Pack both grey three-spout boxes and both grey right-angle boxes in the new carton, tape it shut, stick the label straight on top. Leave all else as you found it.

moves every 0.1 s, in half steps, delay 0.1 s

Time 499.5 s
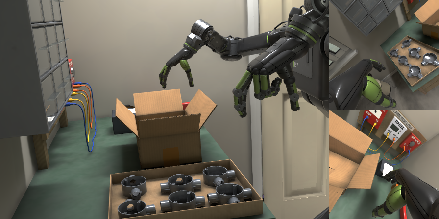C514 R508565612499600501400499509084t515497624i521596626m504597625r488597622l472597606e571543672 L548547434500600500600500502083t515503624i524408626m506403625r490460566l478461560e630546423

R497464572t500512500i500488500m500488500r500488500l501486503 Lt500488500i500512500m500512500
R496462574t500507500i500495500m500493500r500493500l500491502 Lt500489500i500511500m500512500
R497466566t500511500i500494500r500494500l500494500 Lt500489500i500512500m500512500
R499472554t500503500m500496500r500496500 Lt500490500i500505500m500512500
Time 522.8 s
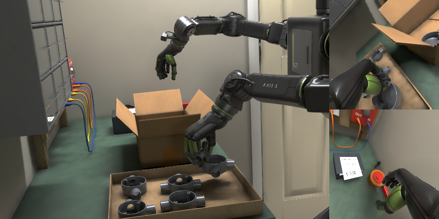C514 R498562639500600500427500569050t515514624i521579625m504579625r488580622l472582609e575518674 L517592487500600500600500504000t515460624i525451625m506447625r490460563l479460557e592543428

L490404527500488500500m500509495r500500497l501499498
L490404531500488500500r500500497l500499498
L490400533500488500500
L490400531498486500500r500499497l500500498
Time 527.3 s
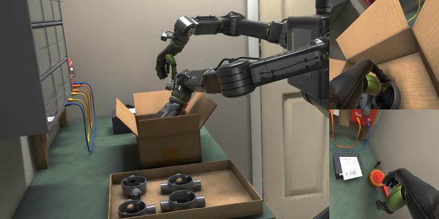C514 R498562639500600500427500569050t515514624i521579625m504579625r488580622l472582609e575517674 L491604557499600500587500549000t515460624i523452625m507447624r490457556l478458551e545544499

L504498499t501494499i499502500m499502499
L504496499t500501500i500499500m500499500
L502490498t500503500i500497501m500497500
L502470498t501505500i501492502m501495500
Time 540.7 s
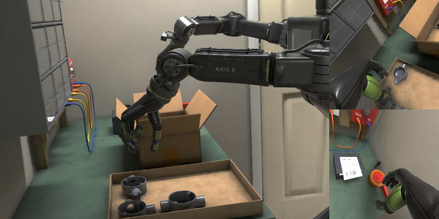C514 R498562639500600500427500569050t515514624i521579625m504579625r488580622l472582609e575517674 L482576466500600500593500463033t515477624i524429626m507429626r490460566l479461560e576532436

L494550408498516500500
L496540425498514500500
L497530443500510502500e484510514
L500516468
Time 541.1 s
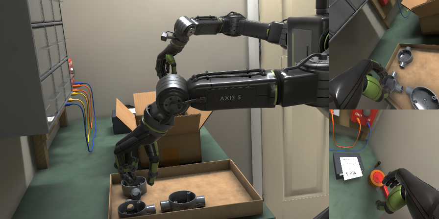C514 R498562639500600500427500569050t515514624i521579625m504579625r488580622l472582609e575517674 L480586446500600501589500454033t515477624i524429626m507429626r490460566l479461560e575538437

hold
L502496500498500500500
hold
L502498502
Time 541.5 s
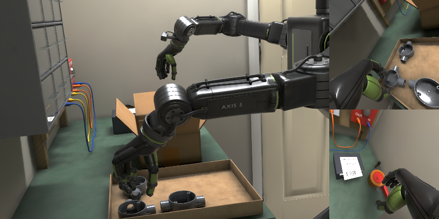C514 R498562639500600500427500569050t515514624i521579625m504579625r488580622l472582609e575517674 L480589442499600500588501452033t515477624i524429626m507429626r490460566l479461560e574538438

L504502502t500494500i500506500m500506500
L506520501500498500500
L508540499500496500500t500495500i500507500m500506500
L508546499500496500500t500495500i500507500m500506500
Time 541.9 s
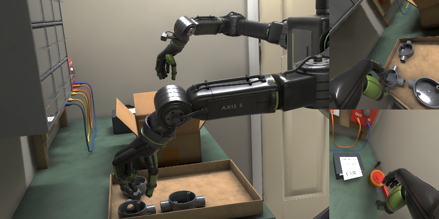C514 R498562639500600500427500569050t515514624i521579625m504579625r488580622l472582609e575517674 L480591442500600500588500452024t515473625i524434626m507434626r490460566l479461560e574539438

L506542501t500496500i500507500m500506500
L502536500t500496500i500507500m500506500
L502530500t500495500i500507500m500506500
L502516502t500495500i500507500m500506500
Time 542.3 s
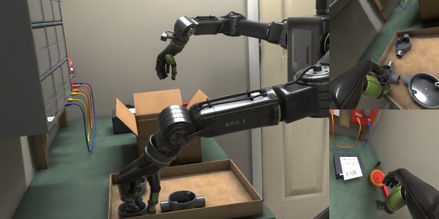C514 R498562639500600500427500569050t515514624i521579625m504579625r488580622l472582609e575517674 L481601442500600500589500454011t515468625i524442626m507441626r490460566l479461560e574543439

Lt500495500i500506499m500506499
Lt500495500m500505499
L504498501t500495498i499504498m499502498
Lt501487495i498507497m499505497r500500497l500499498
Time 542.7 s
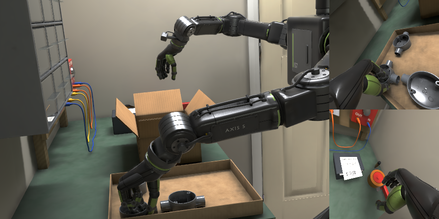C514 R498562639500600500427500569050t515514624i521579625m504579625r488580622l472582609e575517674 L481603442500600500589500454001t515464625i524448626m507447626r490460566l479461560e574544439

Lt502480491i497511496m499509495l500500497
Lt503478491i497511496m499510495r500500497l501500497
L502494502r500500497l501500497
L502482502r500500497
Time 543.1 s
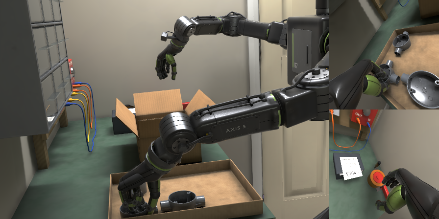C514 R498562639500600500427500569050t515514624i521579625m504579625r488580622l472582609e575517674 L481603442500600500589500454000t515462624i524450626m506448625r490460563l479461557e574544439

L502466500r500500497l500500498
L502450502r500500497l500500498
L503438510500498500500
L506430535500496500500r500499497l500499498e510466487
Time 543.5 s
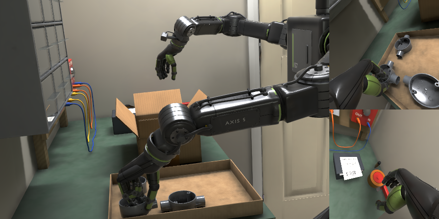C514 R498562639500600500427500569050t515514624i521579625m504579625r488580622l472582609e575517674 L481597442500600500589500454000t515462624i524450626m506448625r490460560l479461554e575542438

L506428559500494500500e510460487
L506428575500492500500e509466491
L509430586500492500500r499499499l500499499
L509430586500490500500
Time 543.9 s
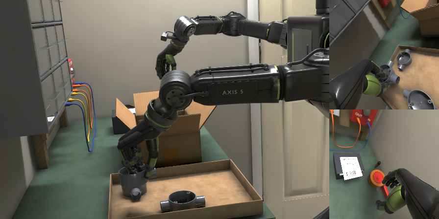C514 R498562639500600500427500569050t515514624i521579625m504579625r488580622l472582609e575517674 L482582453500600500591500458000t515462624i524450626m506448625r491459557l479460552e577534435

L509430586502490500500
L509430586502492500500r500498499l500499499
L509432586500492500500
L509434590500490500500
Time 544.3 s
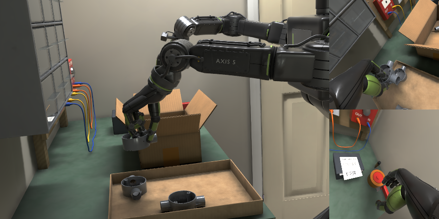C514 R498562639500600500427500569050t515514624i521579625m504579625r488580622l472582609e575517674 L483567472500600500593500464000t515462624i524450626m506448625r490458556l478459551e576529436

L508442592500490500500e470466526
L510466596500492500500e466470532
L511490604500492500500
L512510606502492498500
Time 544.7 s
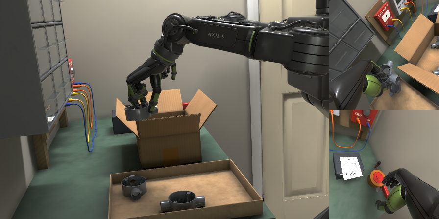C514 R498562639500600500427500569050t515514624i521579625m504579625r488580622l472582609e575517674 L485556492499600500596501471000t515462624i524450626m506448625r490457556l478458550e570522441

L510518606502490500500
L511522604500490500500
L513520604500492500500e456496557
L513522604500492500500e455496565
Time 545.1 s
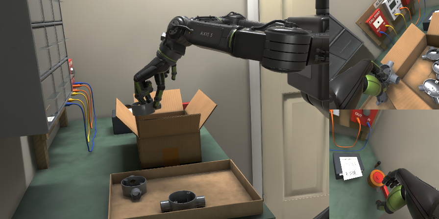C514 R498562639500600500427500569050t515514624i521579625m504579625r488580622l472582609e575517674 L487560515500600500597500477000t515462624i524450626m506448625r490457556l478458550e560522452

L511520600500492502500e457502569
L509518586502492502500e463502566
L508514566502494500500
L506504533
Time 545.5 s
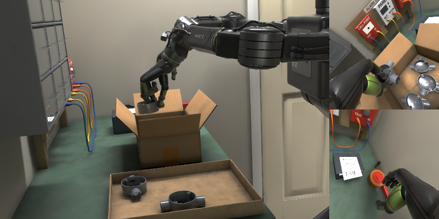C514 R498562640500600500427500569050t515514624i521579625m504579625r488580622l472582609e575517674 L489565537500600500599500484000t515462624i524450626m506448625r490457556l478458550e552521466

hold
L502498496
Li496511495
L502502498
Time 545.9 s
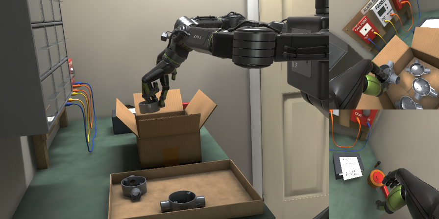C514 R498562639500600500427500569050t515514624i521579625m504579625r488580622l472582609e575517674 L490566542500600500599500485000t515462624i524450626m506448625r490457556l478458550e550521469

L500524500500496500500
L500550500500494500500
L498574500500494500500
L498592498500496500500e495542507
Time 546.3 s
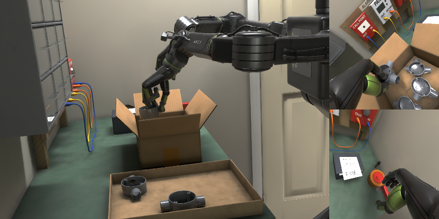C514 R498562640500600500427500569050t515514624i521579625m504579625r488580622l472582609e575517674 L489571542500600500599500487000t515462624i523450625m506448625r490457556l478458550e549524470

L500596498500498502500
L502592498
L502576500
L502560498
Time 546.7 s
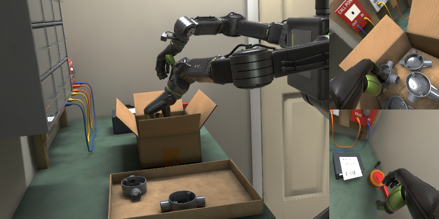C514 R498562640500600500427500569050t515514624i521579625m504579625r488580622l472582609e575518674 L489592542500600500599500489000t515462624i523450625m506448625r490457556l478458550e549535471

L502540498
L502522498
L502508498
hold
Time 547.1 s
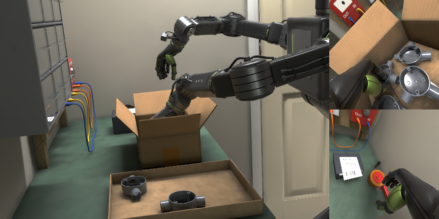C514 R498562640500600500427500569050t515514624i521579625m504579625r488580622l472582609e575518674 L489602542499600500599501489000t515462624i523450625m506448625r490457556l478458550e549541472

hold
Lt501489496i499505498m500504498
L502494496t500501500i500501500m500501500
L502492496t500502500i500498500m500498500
L502488498t500504500i500496500m500496500
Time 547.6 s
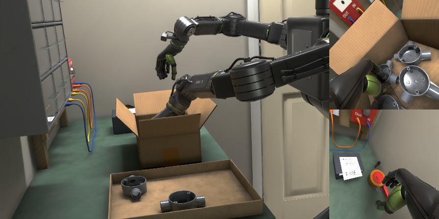C514 R498562640500600500427500569050t515514624i521579625m504579625r488580622l472582609e575518674 L489603542499600500599501489000t514463624i523449626m506447625r490457556l478458550e549541472

L502478498t500509500i500486499m500488500r500501502l500501501e498486502
L502466498t501523499i500468498m500477500r500503503l501502505e498474498
L500456498t501530500i500464498m500474500r500501505l500501504
L502454498t500534500i500464500m500465500r500501504l501502504
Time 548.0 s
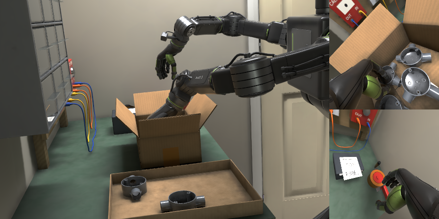C514 R498562639500600500427500569050t515514624i521579625m504579625r488580622l472582609e575517674 L489598542499600500599501489025t515475624i523435626m506434625r490458558l478459552e549537471

L502446498t500526499i501473499m500469500l501501504
L502440496r500500502l501501504
L507438491500506502500r500500502
L512438483502514502500m500496499r500500502
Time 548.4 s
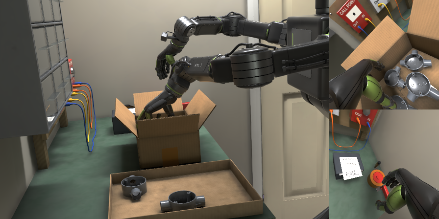C514 R498562640500600500427500569050t515514624i521579625m504579625r488580622l472582609e575517674 L489587542499600500599501489096t515510624i524395624m506396626r490459562l479461558e549532470

L515442476501518504500m500499500r500500502l500500501
L518444470501520506500r500500502
L525452461501528506500m500501500r500500502e534480442
L528456455503534508500e543480435
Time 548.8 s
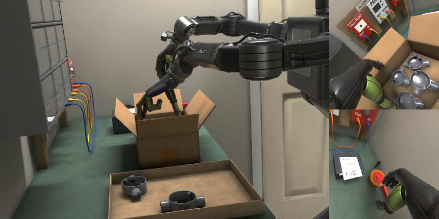C514 R498562640500600500427500569050t515514624i521579625m504579625r488580622l472582609e575517674 L492575537496600501597504477096t515512623i524394624m506393625r490459565l479461559e553527462

L530458452503536508500e549490432
R501498496500498500500 L533460450503536508500e550498438
R492496481496490503500 L531458450503538508500
R484500466489478505500 L531464450501538508500
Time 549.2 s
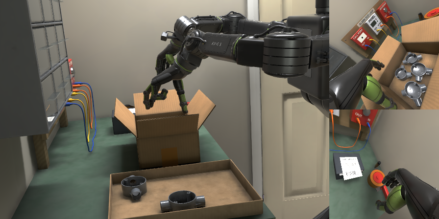C514 R498562639500600499427501568050t515514624i521579625m504579625r488580622l472582609e575517674 L498565527490599504587511452096t515512623i524394624m506394625r490459566l479461560e563524448

R476500451483466506500 L531472448501536510500
R469506442481460508500 L531484448503536508500
R468518439479458507500 L531498450503534506500
R468526439477456507500 L528508453501530506500
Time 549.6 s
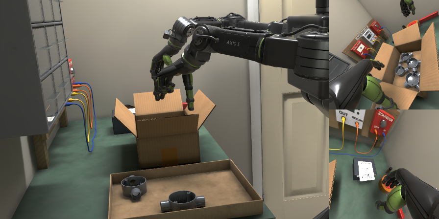C514 R493563629498599488413504549050t515514624i521579625m504579625r488580622l472582609e574519674 L504560516485598509569518430096t515512623i524394624m506394625r490459566l479461560e576525436

R467530441477456509500 L520526468499520506500
R469532444479456509500 L512540483499512504500
R469536444479456507500 L507544491
R469534444477458507500 L505540495500504500500
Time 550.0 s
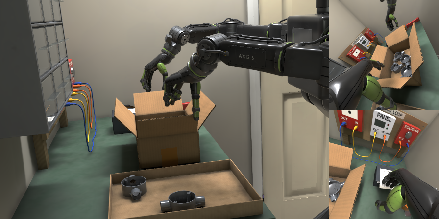C514 R485570615500596472402505517050t515514624i521579625m504579625r488580622l472582609e571524673 L508565509482598513556521420096t515512623i524394624m506394625r490459566l479461560e583529431

R474530452481466508500 L504534497
R480520465485474506500 L502528498
R490510481491484505500 L502516500
hold
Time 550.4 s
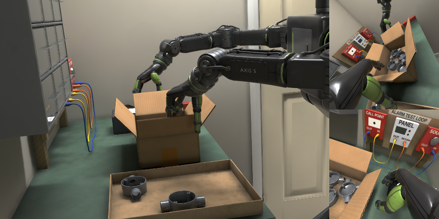C514 R479576604505591459401501490050t515514624i521579625m504579625r488580622l472582609e566531669 L509573508483598513555521419096t515512623i524394624m506394625r490459566l479461560e584533431

hold
hold
hold
L502498500
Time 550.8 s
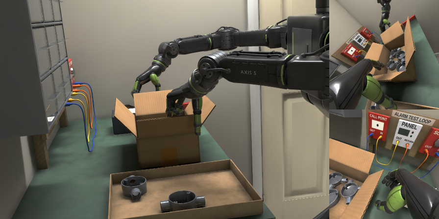C514 R479577603505591458401499487050t515514624i521579625m504579625r488580622l472582609e566532668 L509574508482598513555521419096t515512623i524394624m506394625r490459566l479461560e584533431

L502498502
hold
hold
hold
hold
L502498500
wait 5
L502480500
L502462500e496484501
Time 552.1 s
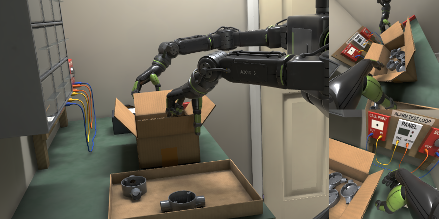C514 R479577603505591458401500487050t515514624i521579625m504579625r488580622l472582609e566532668 L509574509482598513555521419096t515512623i524394624m506394625r490459566l479461560e584533431

Re496492498 L502444500e496476499
L502436500
L502430500
L502432500
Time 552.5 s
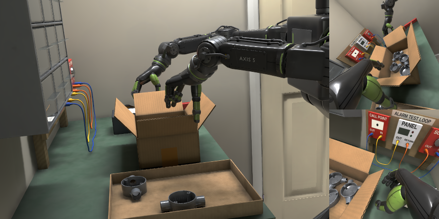C514 R479577603505591458401500487050t515514624i521579625m504579625r488580622l472582609e566531668 L509563509482598513555521419096t515512623i524394624m506394625r490459566l479461560e584529431

L502442500
L502456500
L502474502
hold
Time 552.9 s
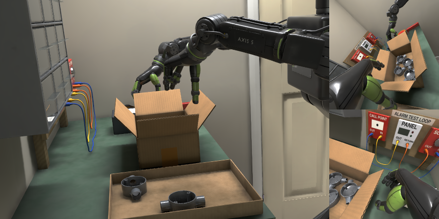C514 R479577603505591458401500487050t515514624i521579625m504579625r488580622l472582609e566531668 L509551509482598513555521419096t515512623i524394624m506394625r490459566l479461560e582525432

L502498500
hold
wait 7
L493500519
L485506538
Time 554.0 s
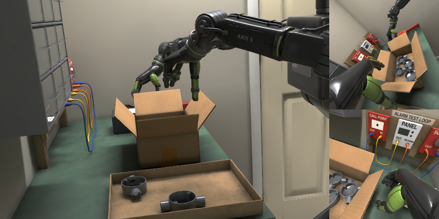C514 R479577603505591458401500487050t515514624i521579625m504579625r488580622l472582609e566531668 L509550509482598513555521419096t515512623i524394624m506394625r490459566l479461560e582525432

L480522546e462498525
L482538542e469504522
L491550525e482516512
L501556508e498522500
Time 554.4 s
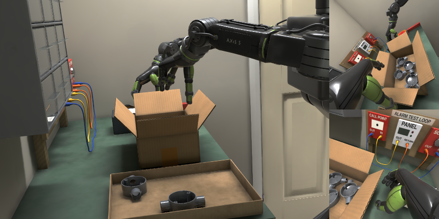C514 R479577603505591458401500487050t515514624i521579625m504579625r488580622l472582609e566531668 L504555518483598513555520419096t515512623i524394624m506394625r490459566l479461560e575525437

L504550499
L504540497
L502522500
L502510502t503496502
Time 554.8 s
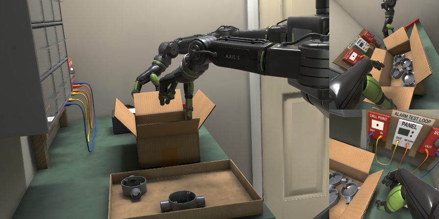C514 R479577603505591458401499487050t515514624i521579625m504579625r488580622l472582609e566531668 L504566518482598513555521419096t512516622i524394624m506394625r490459566l479461560e575529436

Lt504494502
Lt505493503
Lt505492503
L504498501t505492503
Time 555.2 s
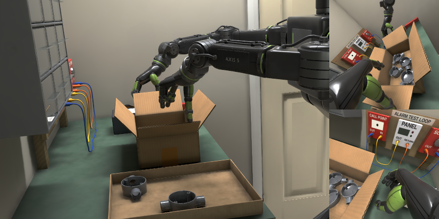C514 R479577603505591458401500487050t515514624i521579625m504579625r488580622l472582609e566531668 L504567518483598512555520419096t513516621i524394624m506394625r490459566l479461560e575529437

L505492495t504492503
L506486487t506492503
L507480477502502502500t504494502
L510478467502504500500t501498500
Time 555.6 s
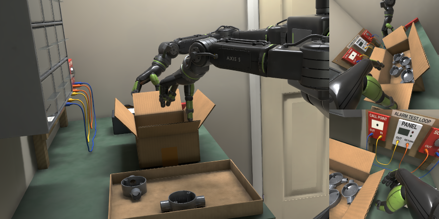C514 R479577603505591458401500487050t515514624i521579625m504579625r488580622l472582609e566531668 L505566517483598513555520419096t518509624i524394624m506394625r490459566l479461560e576529436

L513492461t498501499
L513512463t497505498
L509530477t497506499
L503540492
